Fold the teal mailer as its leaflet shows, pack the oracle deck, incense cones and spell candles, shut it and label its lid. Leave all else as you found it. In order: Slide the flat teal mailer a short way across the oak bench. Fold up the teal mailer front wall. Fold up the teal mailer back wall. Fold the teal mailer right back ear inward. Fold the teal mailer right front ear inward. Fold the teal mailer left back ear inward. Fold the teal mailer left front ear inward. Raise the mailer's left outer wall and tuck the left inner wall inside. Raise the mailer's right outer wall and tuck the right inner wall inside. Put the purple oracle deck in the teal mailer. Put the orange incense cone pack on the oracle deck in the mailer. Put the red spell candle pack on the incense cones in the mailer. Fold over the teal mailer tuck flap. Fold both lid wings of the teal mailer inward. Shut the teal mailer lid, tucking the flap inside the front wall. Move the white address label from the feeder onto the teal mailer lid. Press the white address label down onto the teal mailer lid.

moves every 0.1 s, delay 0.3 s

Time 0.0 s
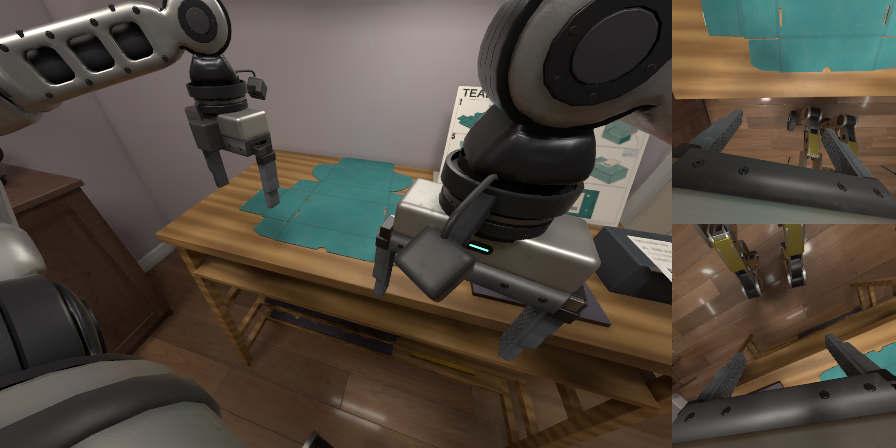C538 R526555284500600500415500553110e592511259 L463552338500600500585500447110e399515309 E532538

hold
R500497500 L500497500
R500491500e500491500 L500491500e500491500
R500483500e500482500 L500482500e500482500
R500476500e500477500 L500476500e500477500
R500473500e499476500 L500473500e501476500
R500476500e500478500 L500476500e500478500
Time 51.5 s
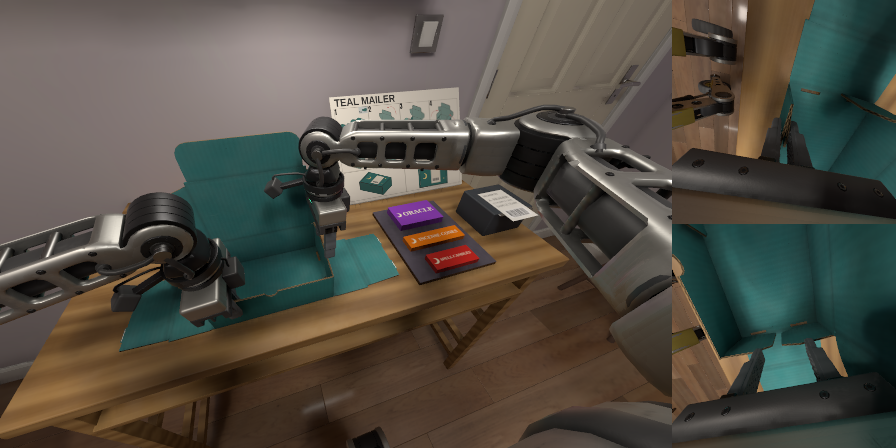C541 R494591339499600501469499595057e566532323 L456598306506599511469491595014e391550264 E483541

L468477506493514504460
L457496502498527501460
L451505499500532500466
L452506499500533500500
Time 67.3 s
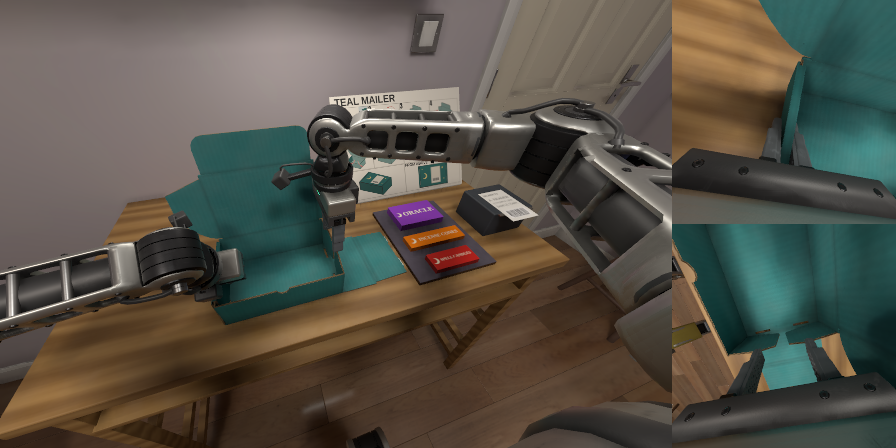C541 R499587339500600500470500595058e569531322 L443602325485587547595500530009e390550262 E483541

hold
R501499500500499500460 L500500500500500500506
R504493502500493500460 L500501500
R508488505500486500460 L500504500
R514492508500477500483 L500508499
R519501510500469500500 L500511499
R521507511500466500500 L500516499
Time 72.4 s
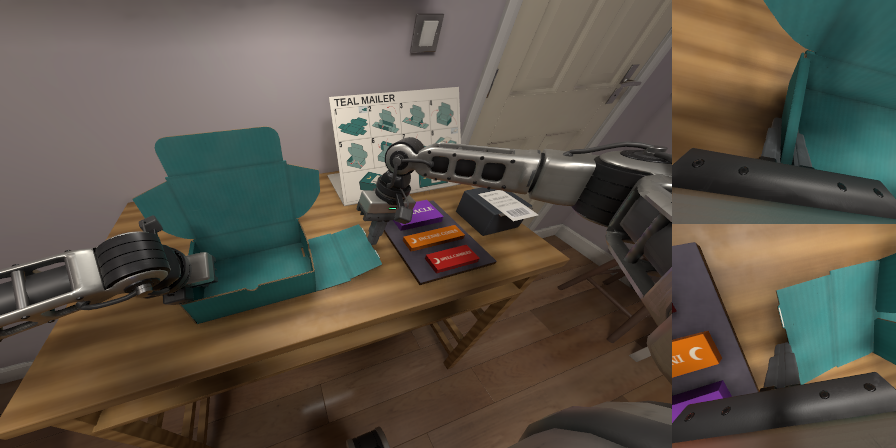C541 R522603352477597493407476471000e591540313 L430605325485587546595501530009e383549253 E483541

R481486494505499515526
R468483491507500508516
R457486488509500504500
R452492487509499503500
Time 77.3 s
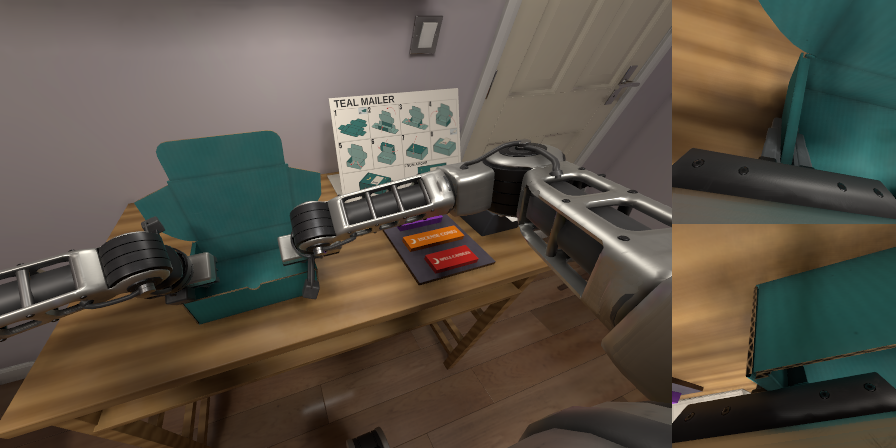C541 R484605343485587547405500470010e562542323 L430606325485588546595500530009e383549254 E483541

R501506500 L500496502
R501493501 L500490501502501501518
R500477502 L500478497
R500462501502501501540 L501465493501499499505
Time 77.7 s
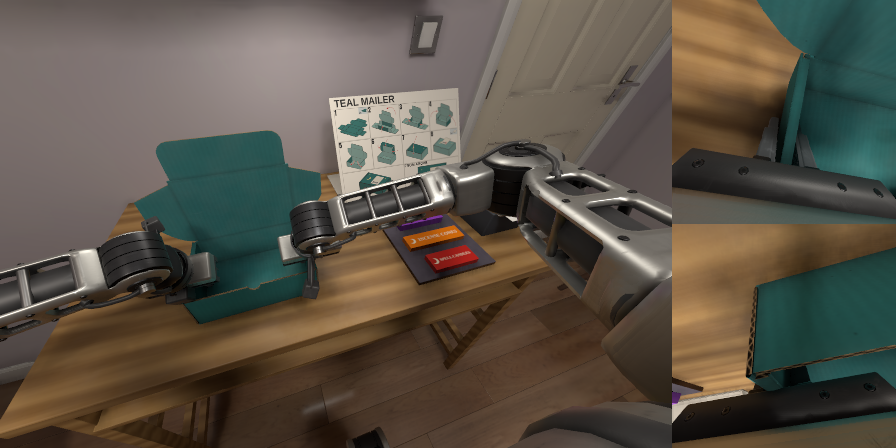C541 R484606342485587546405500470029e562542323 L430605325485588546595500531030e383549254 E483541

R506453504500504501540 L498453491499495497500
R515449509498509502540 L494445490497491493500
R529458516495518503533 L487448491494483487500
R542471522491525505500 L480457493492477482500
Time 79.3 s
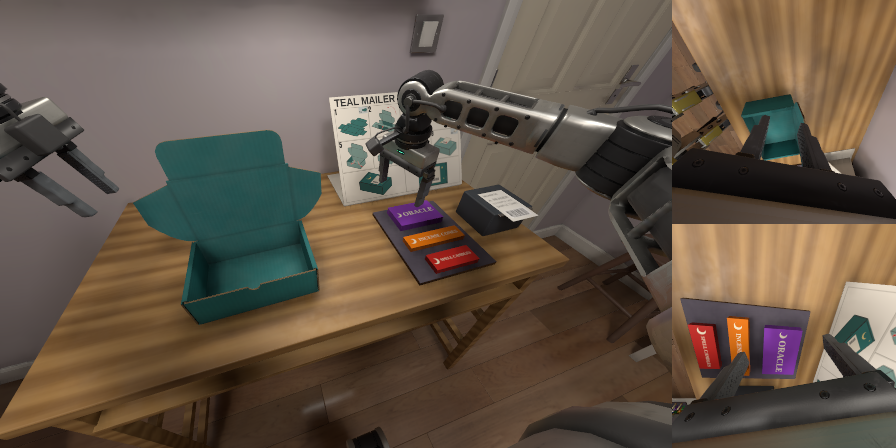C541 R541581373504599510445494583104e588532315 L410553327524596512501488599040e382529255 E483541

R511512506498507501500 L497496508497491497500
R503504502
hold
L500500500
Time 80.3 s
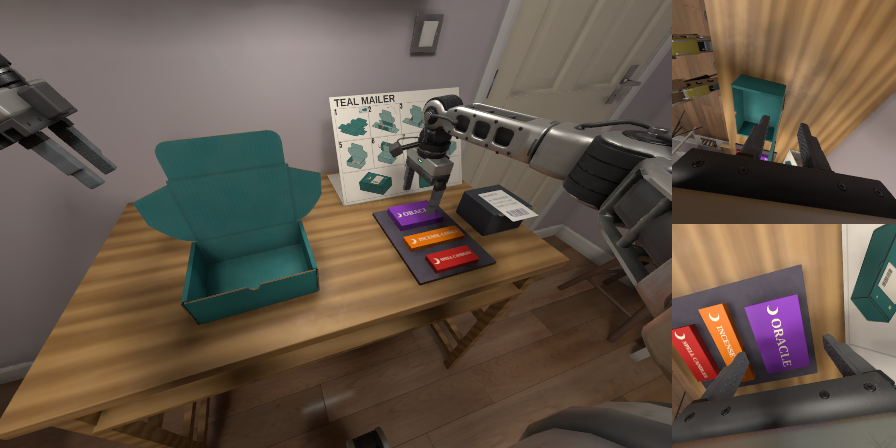C541 R554592380500600500471500596104e587536316 L408549335533594507470504595040e389524265 E483541

hold
R500509500
R501518500
R501524499
R500524500
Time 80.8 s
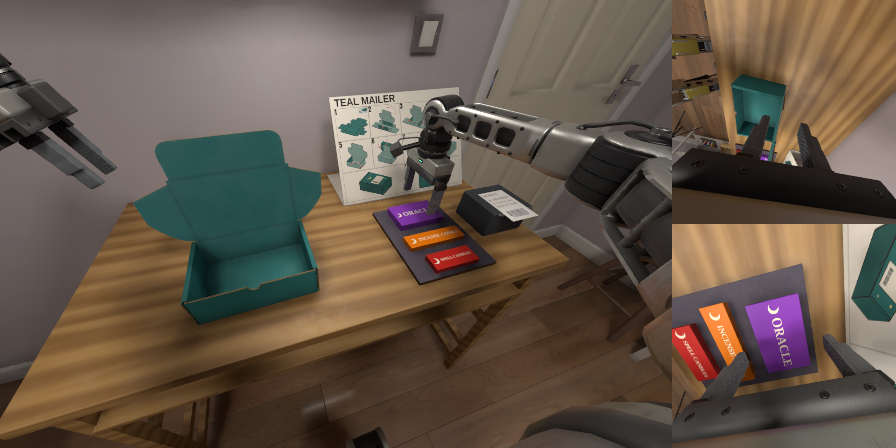C541 R555592380500600500471500596104e587535315 L408549335533594507470504595040e389524265 E483541

R500520500
R500515500
R501508500
hold
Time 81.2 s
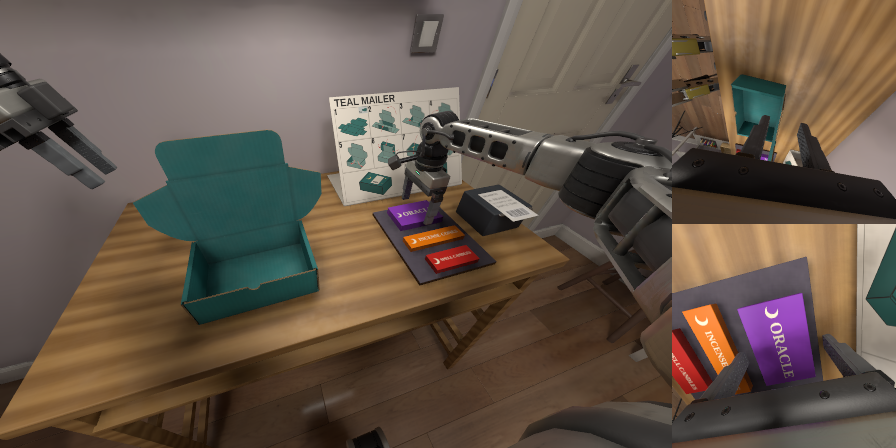C541 R555601380500600500471500596104e587539315 L408549335533594507470504595040e389524265 E483541

R500500500
R500500500500500500466
hold
hold
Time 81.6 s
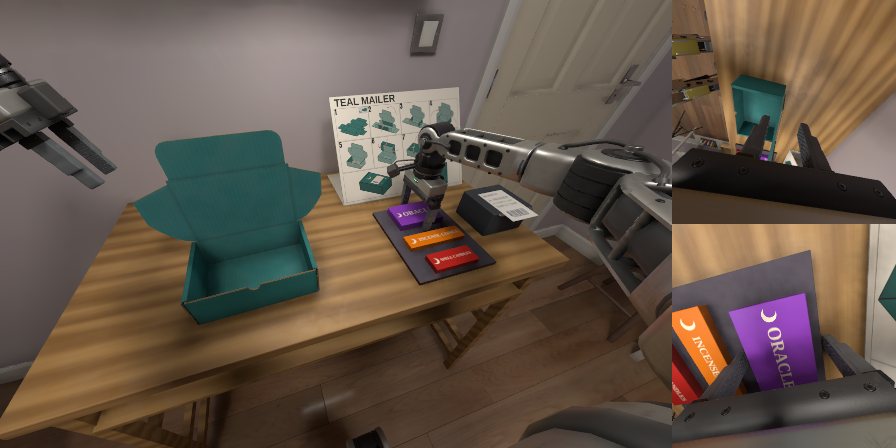C541 R555605380500600500471500596104e586541315 L408549335533594507470504595040e389524265 E483541

hold
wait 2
R499486500
R498470499
R493454495
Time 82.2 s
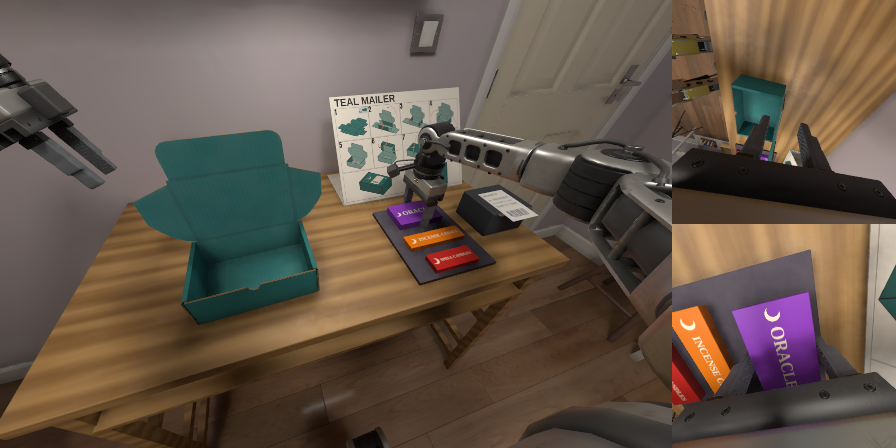C541 R555605380500600500471500596080e586541315 L408549335533594507470504595040e389524265 E483541

R484447489
R468455479
R455469470
R448482465
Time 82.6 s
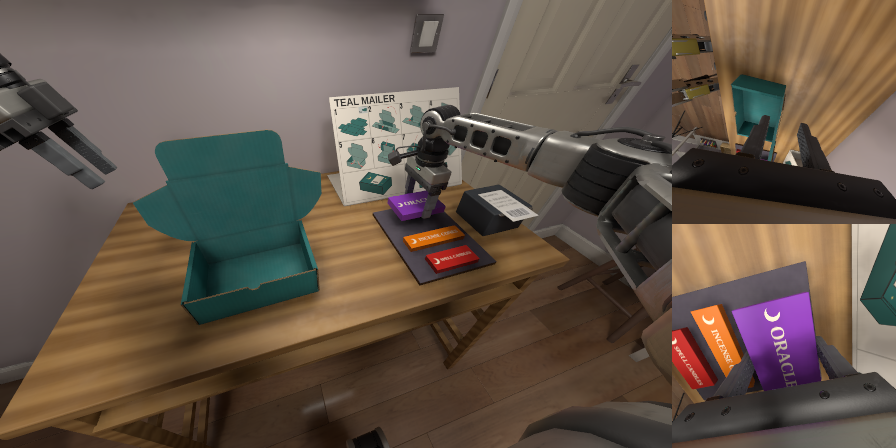C541 R554594379500600500471500596080e588536315 L408549335533594507470504595040e389524265 E483541

R445489464
R444493464499499500500e480495509
R444495464e476495510
R443497465
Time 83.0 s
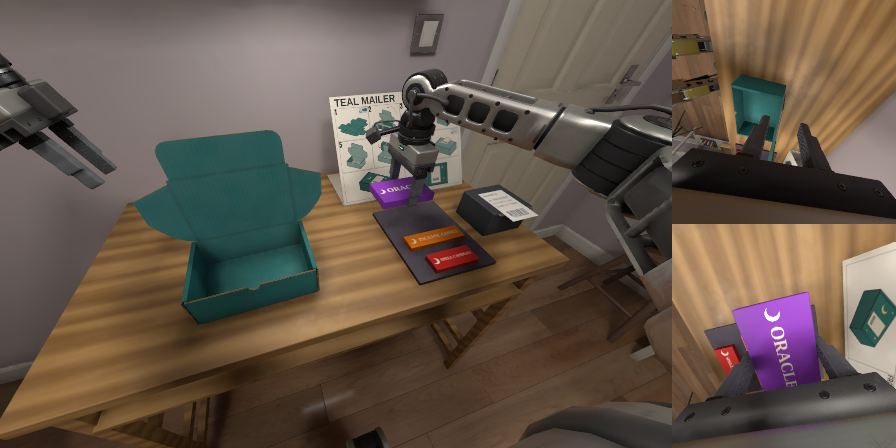C541 R536579367500600500471500596080e587531316 L408549335533594507470504595040e389524265 E483541

R443498466
R442497468
R441499470
R440501474
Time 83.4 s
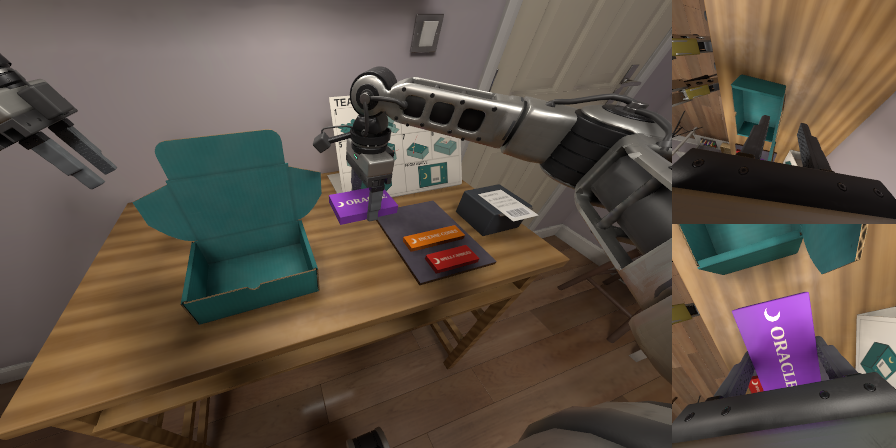C541 R512577352500600500470500595080e576530320 L408549335533594507470504595040e389524265 E483541

R439503477
R438506479
R440510481
R454515486
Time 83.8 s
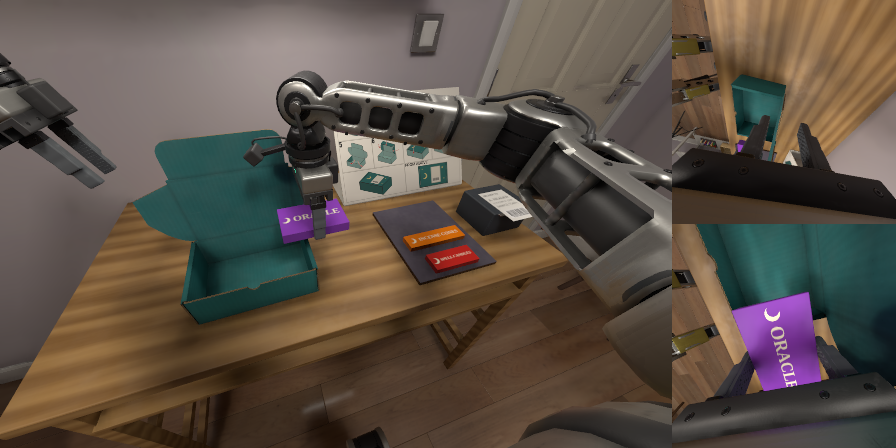C541 R486577339500600500470501595080e556529324 L408549335533594507470504595040e389524265 E483541

R471518491
R487512496
hold
hold
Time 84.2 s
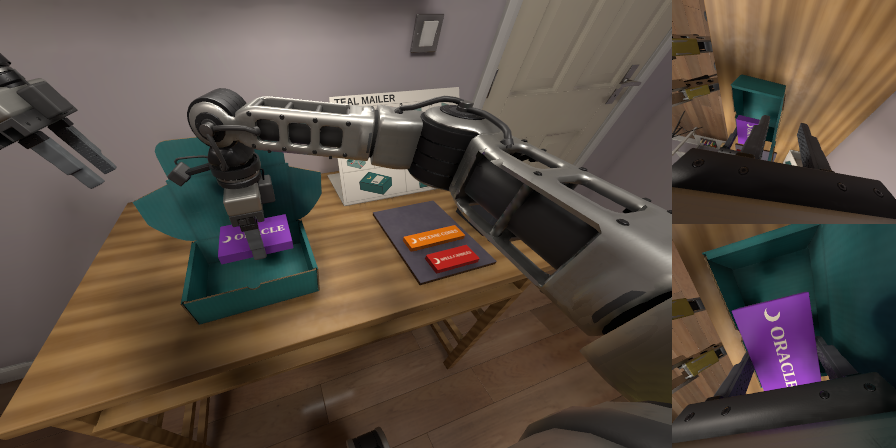C541 R462581331501600499470501595080e533531321 L408549335533594507470504595040e390524265 E483541

hold
R500516502500499500500
R500532504
R500543503500499500500
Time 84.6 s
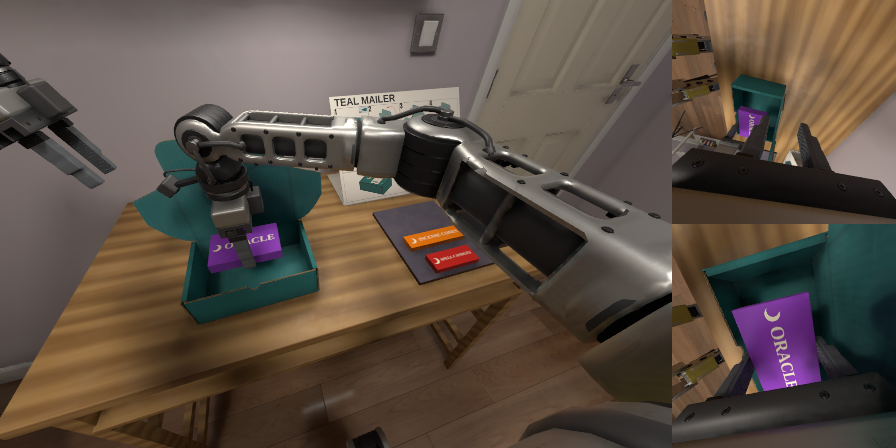C541 R459584330500600500470500595080e530532320 L408549335533594507470504595040e389524265 E483541

R500543501
R500534500
R500521500500500500513
R500509500
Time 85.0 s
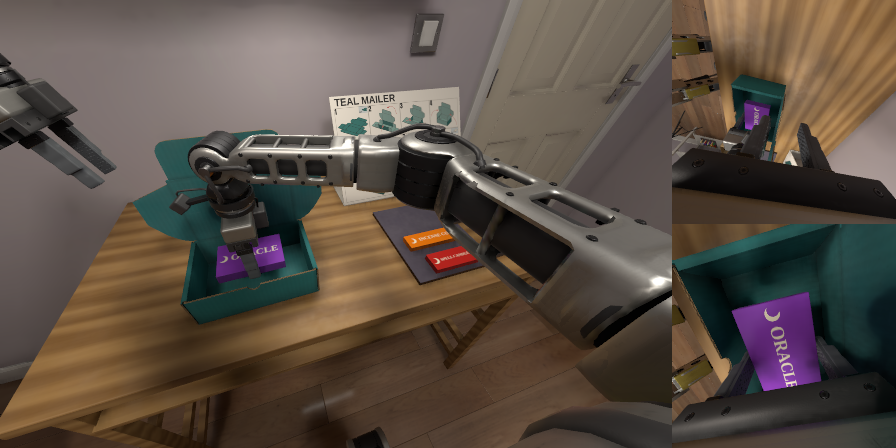C541 R459596331500600499469501595080e530538320 L408549335533594507470504595040e389524265 E483541

R500503500
hold
hold
hold
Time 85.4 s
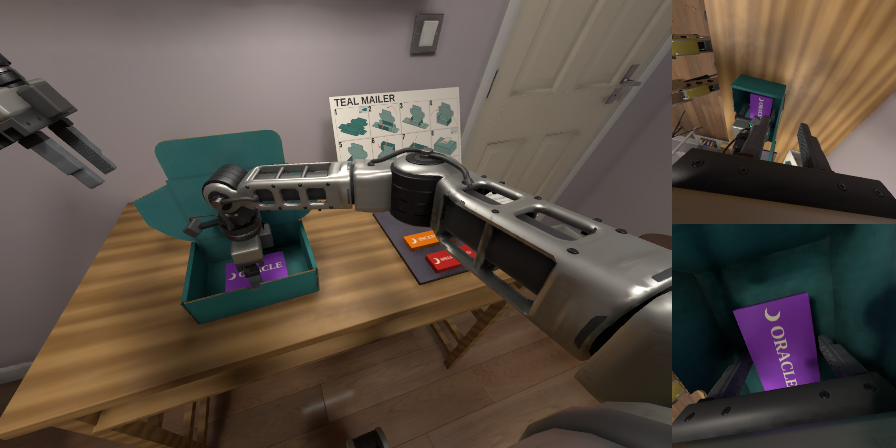C541 R458606331500600500469500595093e529544319 L408549335533594507470504595040e389524265 E483541

hold
R500483500
R501465500
R507450502
R516445504500500500469
R533453509
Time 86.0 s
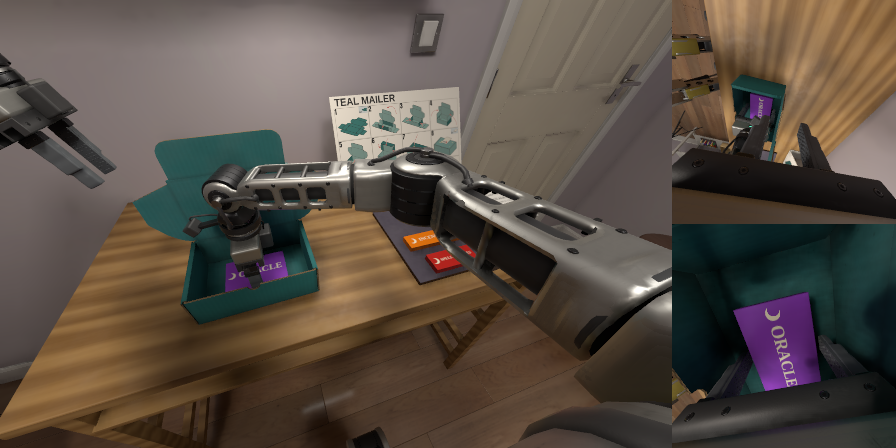C541 R458604331500600499469501595093e529542319 L408549335533594507470504595040e389524265 E483541

R549467513
R559480516
R563489516
R564495517
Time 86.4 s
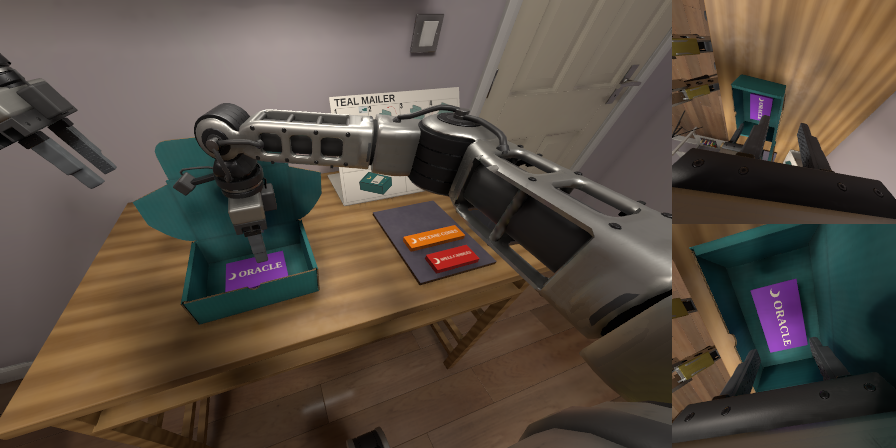C541 R466583333500600500469500595061e538532323 L408549335533594507470504595040e390524265 E483541

R564498517
R564500517500501500500
R564502517
R564504517
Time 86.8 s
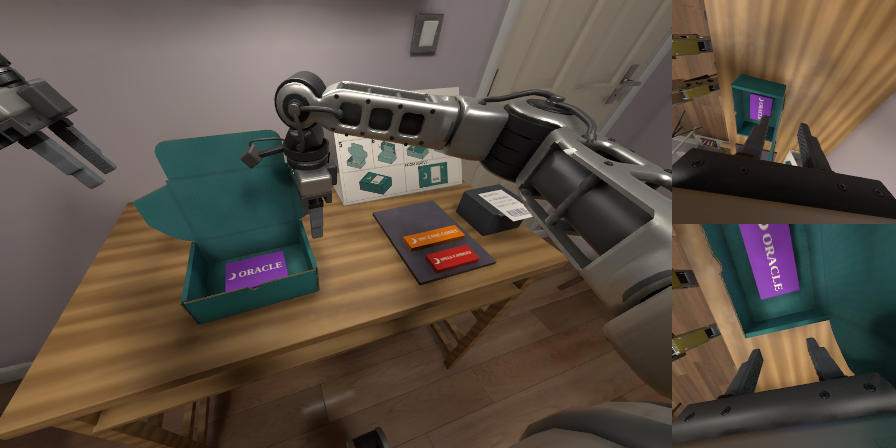C541 R492576340500600500469500595062e562529323 L408549335533594507470504595040e389524265 E483541

R564507517e544501478
R563511517e539501477
R561516516
R559523515500501499500
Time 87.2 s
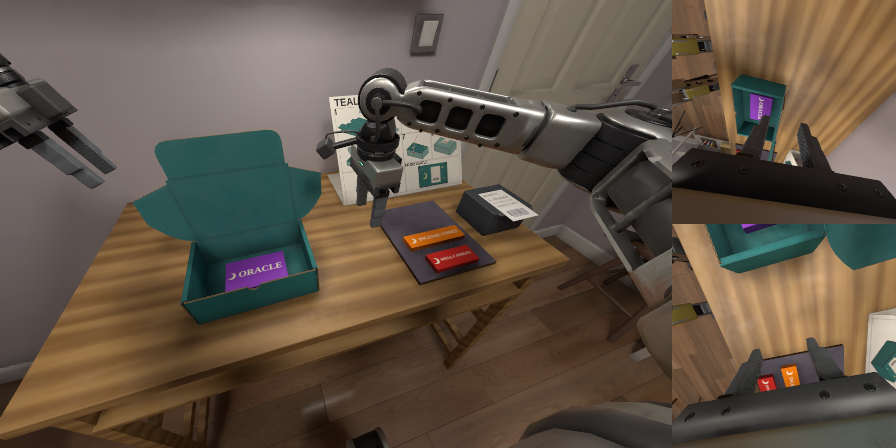C541 R520577347499600500470499595062e585531316 L408549335533594507470504595040e389524265 E483541

R555527515
R544525512
R531519508
R516510504
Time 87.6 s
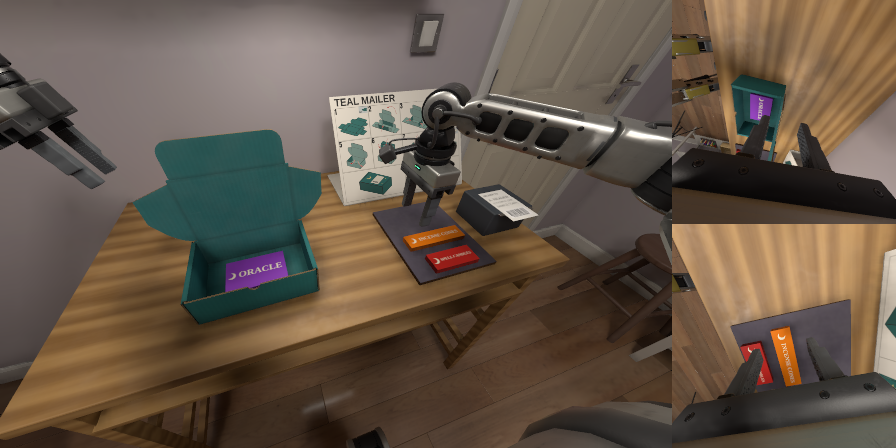C541 R547584354499600500470500595062e601533306 L408549335533594507470504595040e389524265 E483541

hold
hold
hold
hold
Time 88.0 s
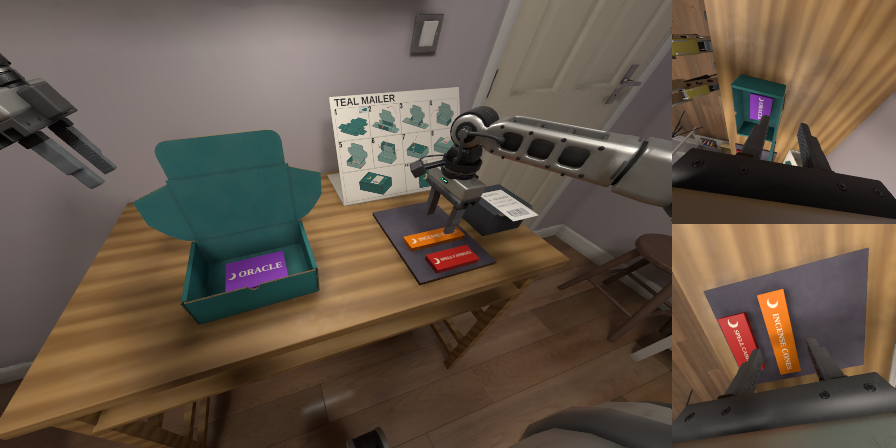C541 R561592358500600500471500596062e606535301 L408549335533594507470504595040e389524265 E483541

R500508500
R500518500
R500524500
R500525500
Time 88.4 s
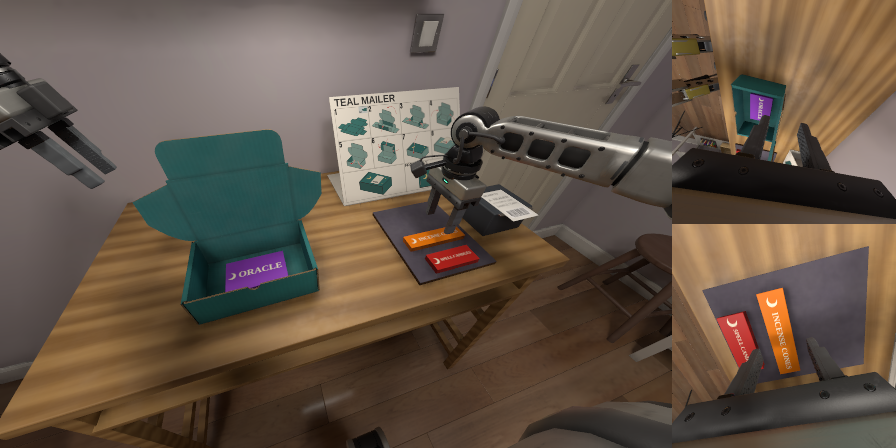C541 R561592358500600500471500596062e606535301 L408549335533594507470504595040e389524265 E483541

R500521499
R500515500
R500507500
R500502500
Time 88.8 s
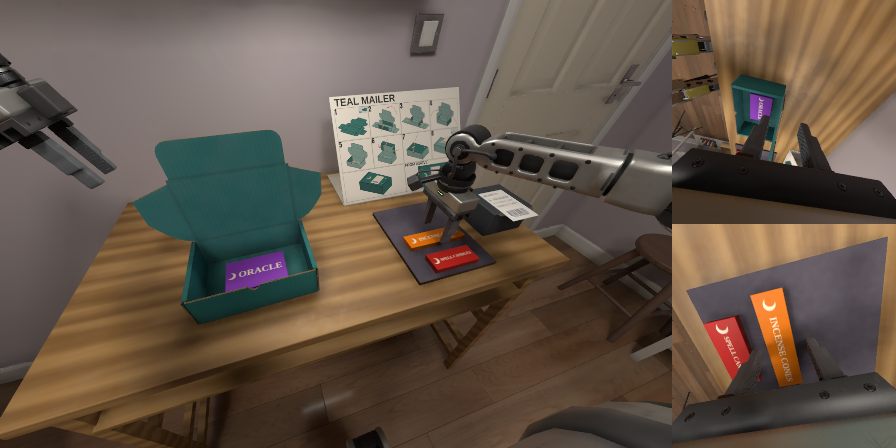C541 R561601358500600500471500596062e606538301 L408549335533594507470504595040e389524265 E483541

hold
R500500500500500500469
hold
hold
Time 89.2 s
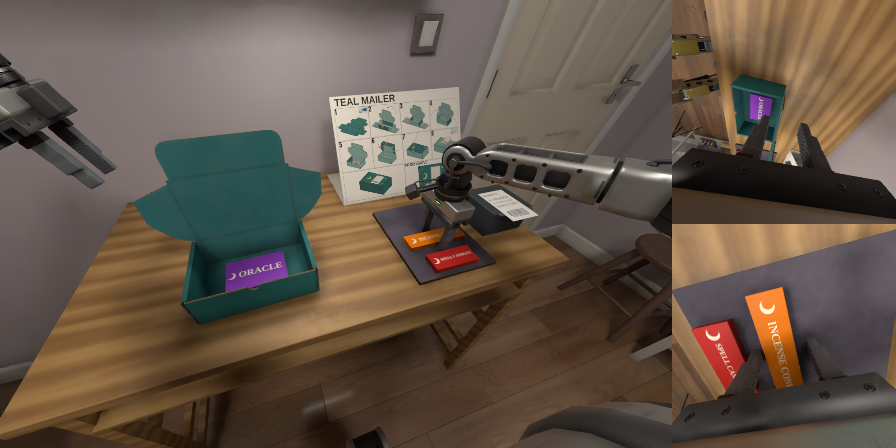C541 R561605358500600500471500596062e605539302 L408549335533594507470504595040e389524265 E483541

hold
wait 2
R500486500
R499471500
R492455499
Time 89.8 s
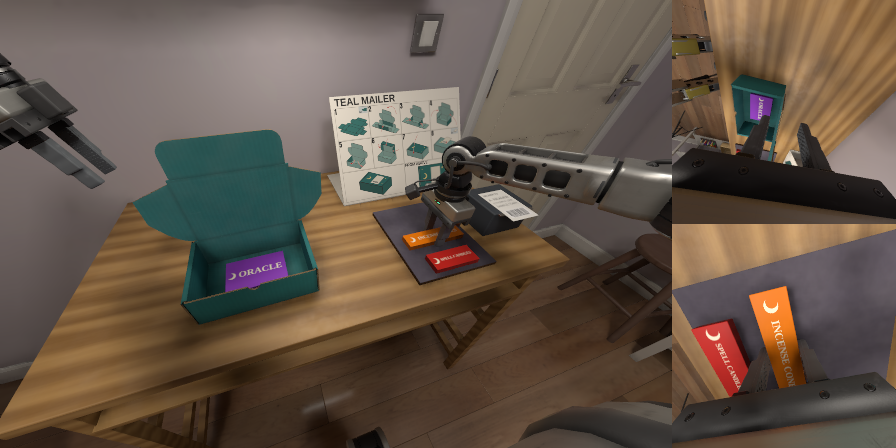C541 R561605358500600500471500596039e605539302 L408549335533594507470504595040e389524265 E483541

R482448496499500500500e495483507
R465455492
R450470488
R441482487
